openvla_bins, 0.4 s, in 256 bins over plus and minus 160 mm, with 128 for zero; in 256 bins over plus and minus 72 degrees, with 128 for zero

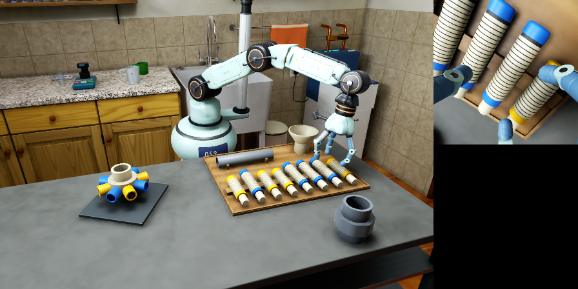R 379 39 1060, -18 91 38, 94 4 33, 80, tips 0 -48 147, 41 24 147, -42 24 147. Base. Camera 594, -2 -90 -44

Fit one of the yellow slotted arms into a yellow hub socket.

128 128 128 128 128 128 143 128 128 128 128 128 128 128 128 128 129 162 128
